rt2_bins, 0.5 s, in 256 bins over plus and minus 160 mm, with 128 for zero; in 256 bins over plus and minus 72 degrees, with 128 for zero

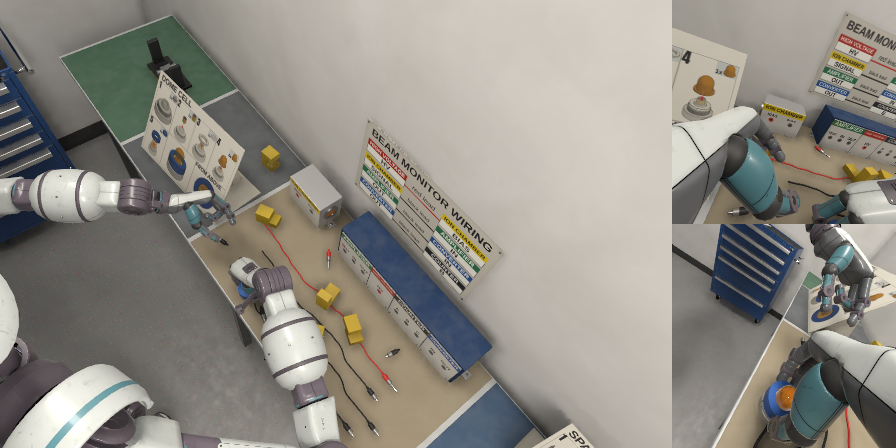R 511 -110 921, -1 0 -100, 37 93 0, 47, tips 21 21 153, 34 89 154, 8 89 154. L 590 27 1028, -5 -78 -63, -100 7 0, 29, tips 21 -24 153, 22 -92 155, 9 -54 92. Camera 116 -538 2293, 46 20 -86, 53 -85 8

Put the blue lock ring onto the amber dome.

0 129 127 127 127 128 42 185 128 128 128 128 128 128 128 128 128 128 128 128 128 128 128 191 128 128 128 128 128 128 128 128 128
